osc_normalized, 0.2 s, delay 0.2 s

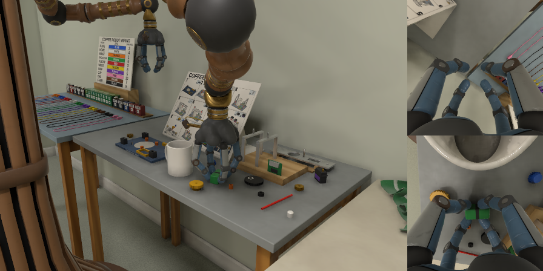R 389 -362 26, 0 0 -100, 89 -46 0, 34, tips 0 -25 178, 25 -4 177, -3 28 176, -29 4 178. L 637 306 267, 0 0 -100, -100 6 0, 42, tips 0 31 179, 31 0 179, 0 -31 179, -31 0 179. Base. Camera -281 -1000 452, 66 68 -31, 72 -69 1

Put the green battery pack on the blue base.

[0.000, 0.000, 0.000, 0.000, 0.000, 0.000, 0.80, 0.000, 0.000, 0.000, 0.006, 0.011, 0.005, 0.009, 0.000, 0.000, -0.004, -0.011, 0.000, 0.000, 0.000, 0.000, 0.000, 0.000, 0.000, 0.57, 0.000, 0.000, 0.000, 0.000, 0.000, 0.000, 0.000, 0.000, 0.000, 0.000, 0.000, 0.000, 0.000, 0.000, 0.000]
